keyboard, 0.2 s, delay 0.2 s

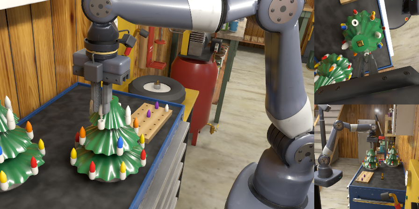R -95 325 594, 0 100 -1, 94 -1 -33, 12. Base. Camera 529, 4 46 89, 100 -9 0

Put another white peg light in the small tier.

> f5 x5
